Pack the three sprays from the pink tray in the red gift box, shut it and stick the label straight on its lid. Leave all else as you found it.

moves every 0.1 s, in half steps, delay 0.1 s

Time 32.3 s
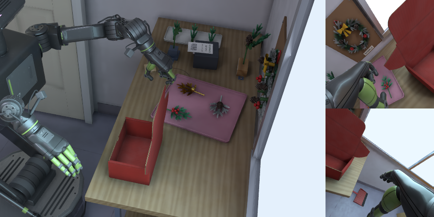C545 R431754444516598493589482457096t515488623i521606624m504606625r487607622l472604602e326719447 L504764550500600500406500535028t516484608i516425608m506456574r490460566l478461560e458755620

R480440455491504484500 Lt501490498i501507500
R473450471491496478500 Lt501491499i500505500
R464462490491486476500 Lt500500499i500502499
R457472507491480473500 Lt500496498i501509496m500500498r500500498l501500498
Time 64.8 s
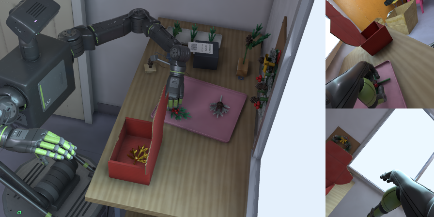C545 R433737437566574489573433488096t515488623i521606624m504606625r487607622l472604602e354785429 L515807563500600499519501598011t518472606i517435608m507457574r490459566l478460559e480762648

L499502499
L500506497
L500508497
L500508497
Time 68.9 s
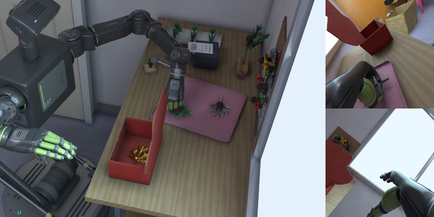C545 R434737437566574489573433488096t515488623i521606624m504606625r487607622l472604602e354785429 L515803561500600500519500598000t518463606i519447608m507456566r490459560l479459554e481760646

L481408515500492500500t500494498i501507496m500499498l500499498e487464515
L455430537500480500500r500499498
L431452555500468500500m500500498r500499498
L423466561500462500500
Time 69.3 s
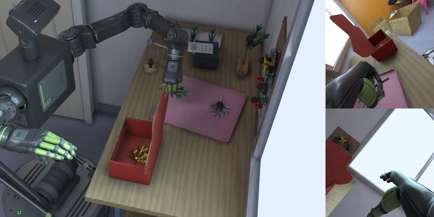C545 R434737436566574489573433488096t515488623i521606624m504606625r487607622l472604602e354785429 L506785569500600500504500600000t518463606i519448608m507455564r490457557l478458552e474755656

L426470550500462500500
L437474523500462500500
L451480494501464501500
L466488461501464501500
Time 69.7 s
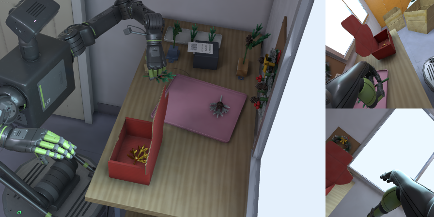C545 R433737437566574489573433488096t515488623i521606624m504606625r487607622l472604602e354785429 L493780575501600500478500598000t518463606i519448608m507455563r490457557l478458552e464756665

L477494434501462501500
L485496410500462500500e552452438
L491500396499462501500
L494500391499462501500
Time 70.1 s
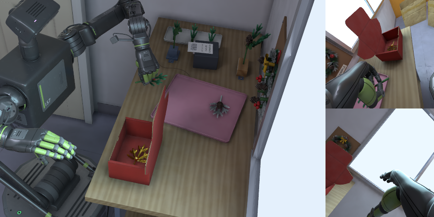C545 R433737437566574489573433488096t515488623i521606624m504606625r487607622l472604602e354785429 L488778559501600501452500588000t518463606i519448608m507455563r490457557l478458552e475747652

L494502391500462500500
L493502392500460500500
L493500392499460499500e529448367
L493500392499462499500e515452363
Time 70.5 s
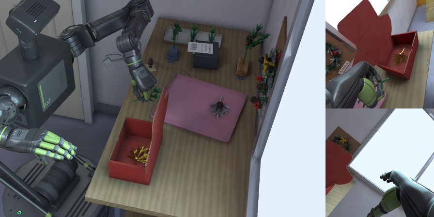C545 R433737437566574489573433488096t515488623i521606624m504606625r487607622l472604602e354785429 L487779535500600501429499570000t518463606i519448608m507455563r490457557l478458552e485735624

L493500392499462499500e504462360
L494500394497462500500e494474361
L494502394499462499500e481480362
L494506399500462500500e472490367
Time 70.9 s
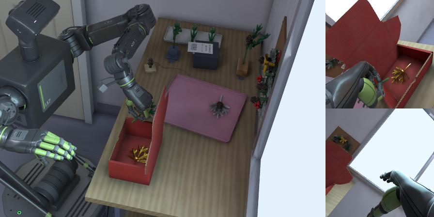C545 R433737436566574489573433488096t515488623i521606624m504606625r487607622l472604602e354785429 L485780507500600501410500543000t518463606i519448608m507455563r490457557l478458552e483729593

L493514408499464499500e466500378
L495534430499474499500
L497554456499486499500
L504572480
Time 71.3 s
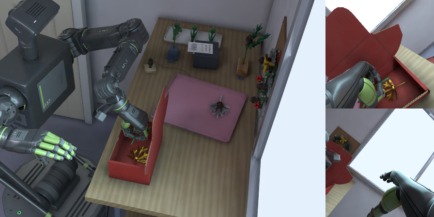C545 R433737436566574489573433488096t515488623i521606624m504606625r487607622l472604602e354785429 L484785492500600501403500525000t518463606i519448608m507455563r490457557l478458552e478732572

L504584496
L501578501e508534488
L500564503
L500544503
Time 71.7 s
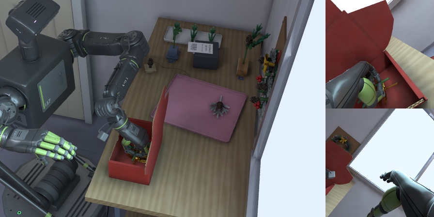C545 R434737437566574489573433488096t515488623i521606624m504606625r487607622l472604602e354785429 L485803490500600500403500524000t518463606i519448608m507455563r490457557l478458552e480740569

L499524501
L500510503
hold
hold
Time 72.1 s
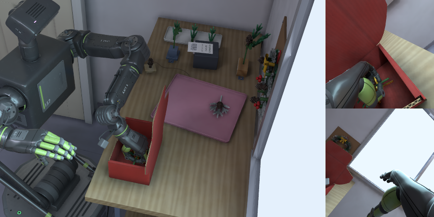C545 R433737436566574489573433488096t515488623i521606624m504606625r487607622l472604602e354785429 L485808490501600500403500524000t518463606i519448608m507455563r490457557l478458552e481742569

hold
L499496501t500497499i501504498
L499492501t501500500i500501500
L500490503t500502500i500498500
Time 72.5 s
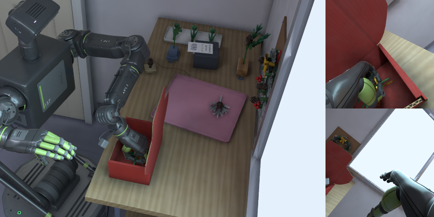C545 R433737436566574489573433488096t515488623i521606624m504606625r487607622l472604602e354785429 L485808490500600500403500524000t518463606i519448609m507455563r490457557l478458552e481742569

L500490503t500505501i499496500
L500480503t499511500i498486499m500500502r500501502l500501501
L499466501t500508501i499488499m500500506r500502504l500502503
L497450503t500503499i499492499m500502507r500501503l501503504
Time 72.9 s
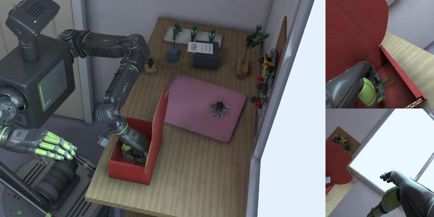C545 R433737436566574489573433488096t515488623i521606624m504606625r487607622l472604602e354785429 L485804490501600500403501524008t517470607i518439608m507456564r490458558l478459552e480740570

L496438504m499501507r500503504l501501505
L495420510m499500505r500501505e488458511
L495412518l500500503e488452519
L500426541m500500502r500499503e499460540
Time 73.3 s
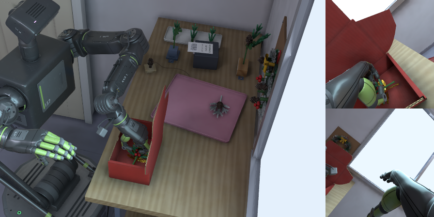C545 R433737436566574489573433488096t515488623i521606624m504606625r487607622l472604602e354785429 L484789491501600500403501524011t518471606i517434608m506457572r490460563l479461557e478732573

L503450565i500501500l500500502e509472560
L507472589r500500501e517480580
L509486604
L509492609
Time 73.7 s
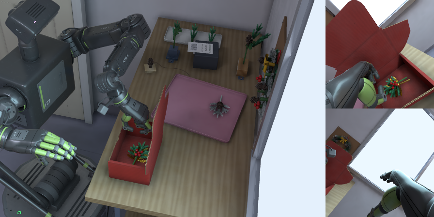C545 R433737436566574489573433488096t515488623i521606624m504606625r487607622l472604602e354785429 L485780507501600500403501524010t518471606i517435608m506457574r491460565l479461560e482727591

L509496609
L510494611e503504606
L510494608501498501500e496504610
L510494608
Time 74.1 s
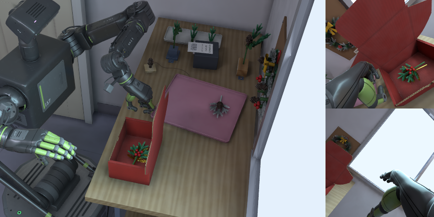C545 R433737437566574489573433488096t515488623i521606624m504606625r487607622l472604602e354785429 L488779534501600500403501524010t518471606i517435608m506457574r490460566l479461560e483728615

L513494608
L520496601
L531500592
L544502577e474534584
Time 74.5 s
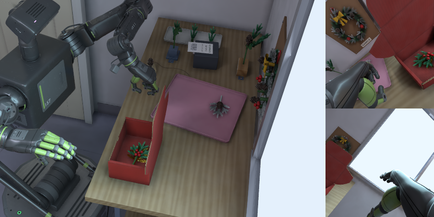C545 R433737437566574489573433488096t515488623i521606624m504606625r487607622l472604602e354785429 L493778556500600500403501523010t518471606i517435608m506457574r490460566l479461560e479735638

L557506564e475532567
L572508551
L586512540
L598514529
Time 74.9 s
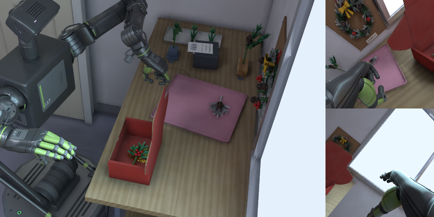C545 R433737437566574489573433488096t515488623i521606624m504606625r487607622l472604602e354785429 L506780566500600500403500523010t518471606i517435608m506457574r490460566l479461560e475742649

L604516524
L605516519
L605516519e512506486
L605514519
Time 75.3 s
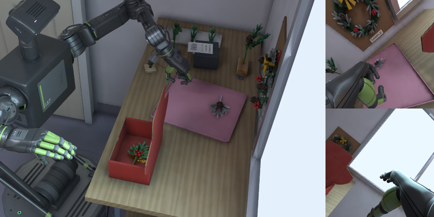C545 R433737437566574489573433488096t515488623i521606624m504606625r487607622l472604602e354785429 L529784572499600500403499523010t518471606i517435608m506457574r490460566l479461560e477746648

L605514519499500499500
L605516519
L604516518499498499500
L596522515
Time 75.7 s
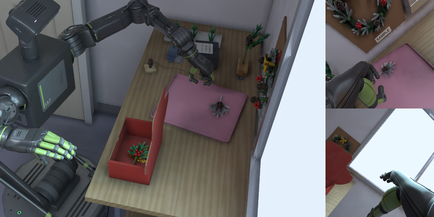C545 R433737437566574489573433488096t515488623i521606624m504606625r487607622l472604602e354785429 L552787576499600500403499523010t518471606i517435608m506457574r490460566l479461560e482748641

L583532513e523512457
L562550508e520520465
L539564504e515528478
L521568502e509528489
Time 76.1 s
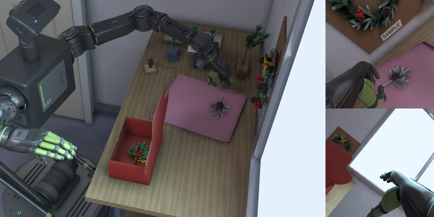C545 R434737437566574489573433488096t515488623i521606624m504606625r487607622l472604602e355785429 L569797579499600500403499522010t518471606i517435608m506457574r490460566l479461560e487753633

L507560502e506526497
L499534499e501516501
Le500502500
L497498500
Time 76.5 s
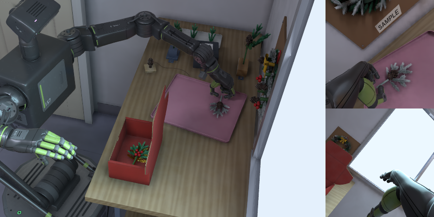C545 R434737437566574489573433488096t515488623i521606624m504606625r487607622l472604602e354785429 L571808579500600500403500522010t518471606i517435608m506457574r490460566l479461560e487756633

hold
hold
hold
L500500503
L500504503
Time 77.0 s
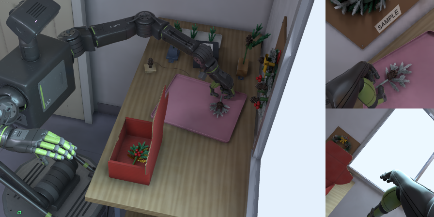C545 R434737437566574489573433488096t515488623i521606624m504606625r487607622l472604602e354785429 L571808579500600500403500522010t518471606i517435608m506457574r490460566l479461560e487756633

L500506503
L501508504
L501508504
L498508504
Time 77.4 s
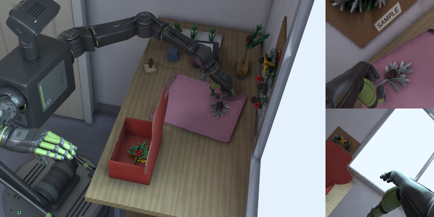C545 R434737437566574489573433488096t515488623i521606624m504606625r487607622l472604602e354785429 L571810580500600500403500522010t518471606i517435608m506457574r490460566l479461560e487757633

L499508501
L499508501
L499506501
L499506501
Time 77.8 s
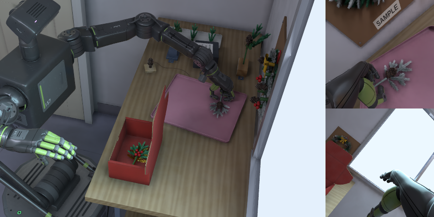C545 R434737437566574489573433488096t515488623i521606624m504606625r487607622l472604602e354785429 L571812580500600500403500522010t518471606i517435608m506457574r490460566l479461560e487758633

L499508501
L499510501
L499498501
hold
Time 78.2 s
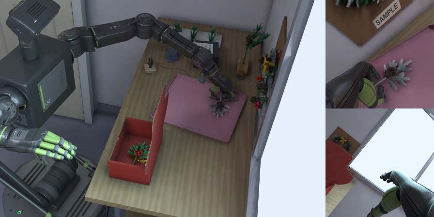C545 R433737437566574489573433488096t515488623i521606624m504606625r487607622l472604602e354785429 L571812580500600500403500522010t518471606i518435607m506457574r490460566l479461560e487758633

hold
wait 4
L499500501t500496501i501504501
hold
Lt500496500i501505500
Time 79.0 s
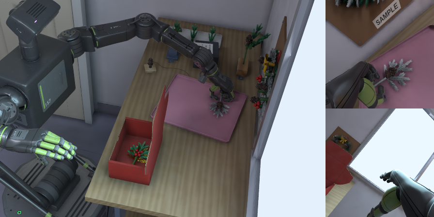C545 R434737437566574489573433488096t515488623i521606624m504606625r487607622l472604602e354785429 L571812580500600500403500522008t518469606i518436608m506457574r490460566l479461560e487758633

Lt500497500i500505500
Li500505500
Li500505500
Lt500498500i501505500
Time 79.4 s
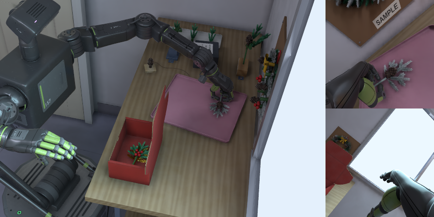C545 R434737437566574489573433488096t515488623i521606624m504606625r487607622l472604602e354785429 L571812580500600500403500522001t518465607i518442608m506457574r490460566l479461560e487758633

Lt500498500i501505500
Lt500497500i501505500
Lt500497500i500505500
Lt500501499i500501499
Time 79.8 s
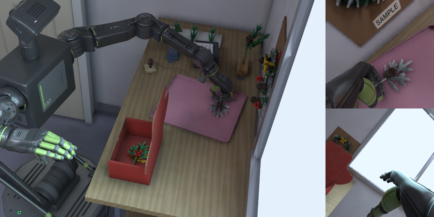C545 R434737437566574489573433488096t515488623i521606624m504606625r487607622l472604602e354785429 L571812580500600500403500522000t518464607i519446608m506457574r490460566l479461560e487758633

Lt500499498i500502498m500500499l500500499
Lt501496497i501504497m500500497r500500497l500500497
Lt501494497i501505497l501500497
Lm500500497
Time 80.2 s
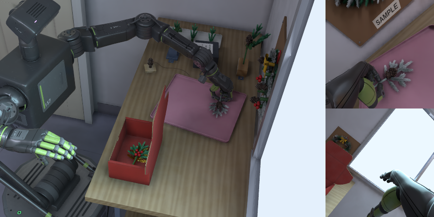C545 R434737437566574489573433488096t515488623i521606624m504606625r487607622l472604602e354785429 L571812580500600500403500522000t518463606i519447607m506457572r491460564l478461558e487758633

Li501505498m500500497r500500497l501499498
Lm500500497l500500498
Lm500500497r500500497l500500498
Lt500495498m500500497r499500497l500500498
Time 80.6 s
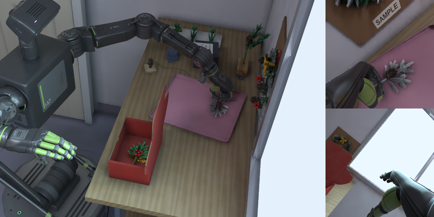C545 R433737437566574489573433488096t515488623i521606624m504606625r487607622l472604602e354785429 L571812580500600500403500522000t518463606i520447607m506457568r491460561l479460555e487758633

hold
L499498501i500505498m500500497r500499497l500499498
L499488501
L499474501
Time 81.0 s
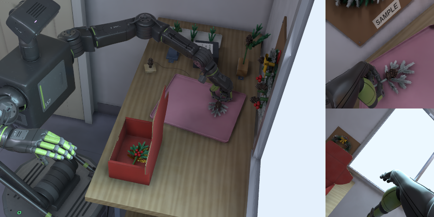C545 R434737437566574489573433488096t515488623i521606624m504606625r487607622l472604602e354785429 L571812580500600500403500522000t517463606i519447608m506457565r490459557l478459553e487758633

L499438501t501494498i501506497m500499498r499499499l500499498
L496404501
L489390502
L477394502t501494497m500499500r500498499e488452505
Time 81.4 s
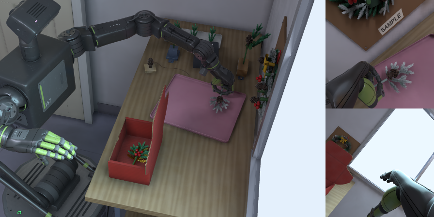C545 R434737437566574489573433488096t515488623i521606624m504606625r487607622l472604602e354785429 L570797580500600500403500522000t518462606i519447608m506456563r490459556l478458551e486752634

L459410500
L436428499
L417450498500502500500
L401466496
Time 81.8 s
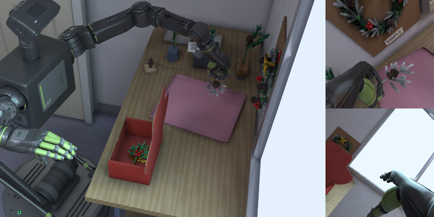C545 R434737437566574489573433488096t515488623i521606624m504606625r487607622l472604602e354785429 L557778580500600500403500523000t518462606i519447608m506455563r490457556l478458551e481745641

L393472493
L391474492
L391478489e473488533
L392482486
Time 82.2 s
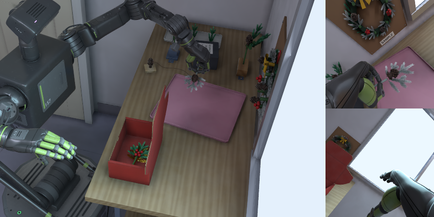C545 R433737437566574489573433488096t515488623i521606624m504606625r487607622l472604602e354785429 L536773578501600500403501523000t518462606i519447608m506455563r490457556l478458551e475744650

L392486483
L393490479
L395494475
L399498468e499478490
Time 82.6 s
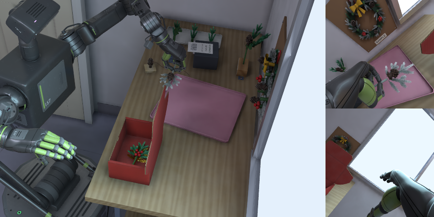C545 R433737437566574489573433488096t515488623i521606624m504606625r487607622l472604602e354785429 L510771574501600500403501523000t518462606i519447608m506455563r490457556l478458551e472742653

L408500457e507466475
L423500446i502507495e514460457
L440500433
L456502421
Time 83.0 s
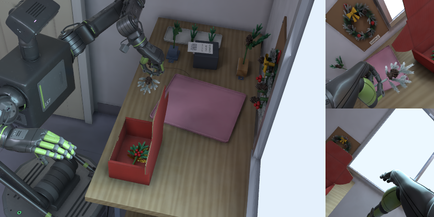C545 R433737437566574489573433488096t515488623i521606624m504606625r487607622l472604602e354785429 L494771564501600500403501523000t518462606i520448608m506455563r490457556l478458551e475734644

L475504409
L488504399
L495502395e520468392
L498502392500502500500e511472391
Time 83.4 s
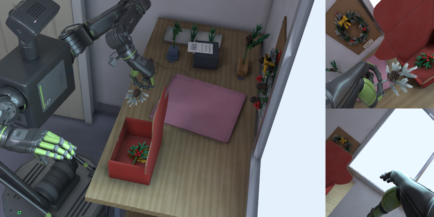C545 R433737437566574489573433488096t515488623i521606624m504606625r487607622l472604602e354785429 L488772543500600500403500523000t518462606i522448608m506455563r490457556l478458551e481726621

L498502392
L500504397
L501512407
L501526422
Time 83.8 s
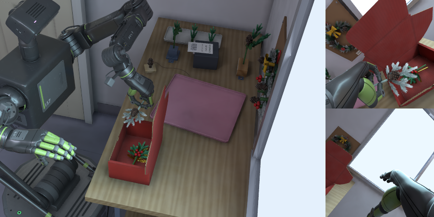C545 R433737436566574489573433488096t515488623i521606624m504606625r487607622l472604602e354785429 L488773517500600501403500524000t518462606i522448608m506455563r490457556l478458551e481724598

L502550449e503518445
L502572473e508526468
L503586492e515536481
L504588502e517542486
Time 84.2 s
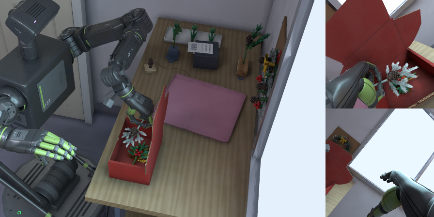C545 R433737436566574489573433488096t515488623i521606624m504606625r487607622l472604602e354785429 L489786509500600501403500524000t518462606i522448608m506455563r490457556l478458551e483730589

L503578503e515538489
L501564501e510530490
L500544503
L500524503t502494497
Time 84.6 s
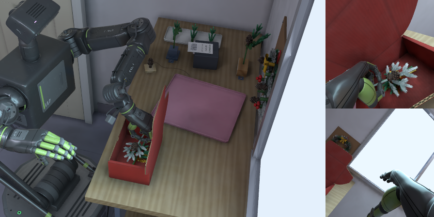C545 R433737436566574489573433488096t515488623i521606624m504606625r487607622l472604602e354785429 L489803508500600500403500524000t518462606i522448608m506455563r490457556l478458551e486737587

L500510503
hold
hold
hold
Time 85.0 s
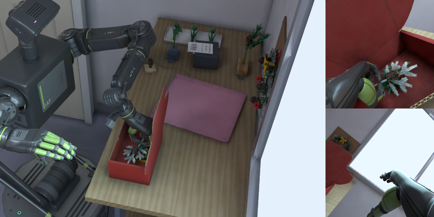C545 R433737436566574489573433488096t515488623i521606624m504606625r487607622l472604602e354785429 L489805509500600500403500524000t518462606i522448608m506455563r490457556l478458551e486738587

hold
R512502481500496503500 L500496503t501497499i499504498
R526508457500490506500 L499494501t499500500i500501500
R536512436500486506500 L499492501t500502500i501498500
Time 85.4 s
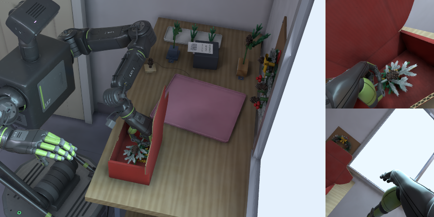C545 R436738432565576492575435491096t515488623i521606624m504606625r487607622l472604602e354784429 L489804509500600500403500524000t518463606i521448608m506455563r490457556l478458551e486738587

R544514424501482507500 L499490501t500505501i501496500
R548514420500482508500 L500480503t500510499i501487500m500501503r500501502l500501501
R545512420500482508500e520462489 L500468503t500507501i498489500m500501507r500503503l501502505
R537504425500482508500e551470488 L498456504t500504500i497492500m500502507r500501505l500501504
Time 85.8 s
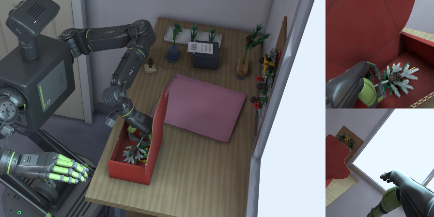C545 R445741416561579500579439500096t515488623i521606624m504606625r487607622l472604602e356778427 L489801509500600500403500524007t518469606i522440608m506456564r490458557l478459551e485736588

R528494433500484508500 L496448504m500501507r500501503l501502504
R518484445500498511500 L491436505i497499500m500500505r500499505l501501504
R506474454498514515500 L487426509t499500500r500501505l501501504
R493460460499524520500 L478426518r500501505e483460514
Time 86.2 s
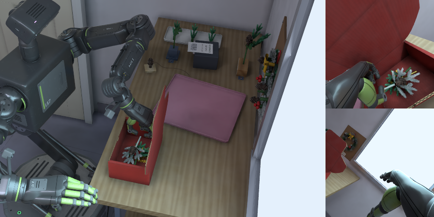C545 R450740402554584504584446505096t515488623i521606624m504606625r487607622l472604602e370770425 L488789509500600500403500524010t518471607i519435608m506457573r490459562l479461557e483730590

R486452467499526520500 L468432524
R483456475499524517500 L458440534l500500501
R485466484498518513500 L452450539
R490478493498510507500 L455460537
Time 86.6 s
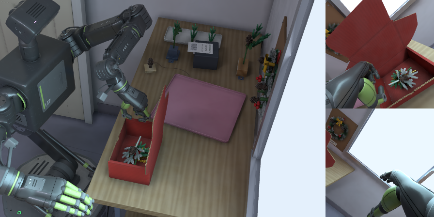C545 R447732394541591496590459489096t515488623i521606624m504606625r487607622l472604602e377759425 L480775515500600500403500524011t517471607i518435608m506456574r490460566l479461559e480722595

L464470528
L481484518
L493494507
hold
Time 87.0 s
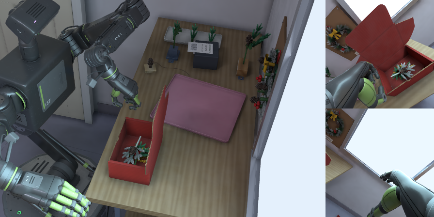C545 R446731393539592494591460487096t515488623i521606624m504606625r487607622l472604602e377758426 L474770520500600500403500524011t517471607i518435608m506456574r490460566l479461560e478720598

hold
hold
Le509514495
Le522536488
Le526546484
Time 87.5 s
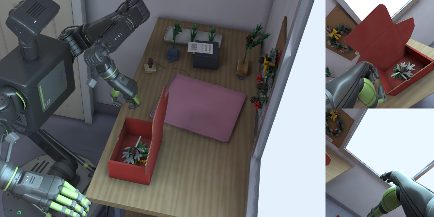C545 R446730393539592494591460487096t515488623i521606624m504606625r487607622l472604602e377758426 L474770520500600500403500524011t517471607i518435608m506456574r490460566l479461560e481723597

Le525548483
Le516536485
hold
hold
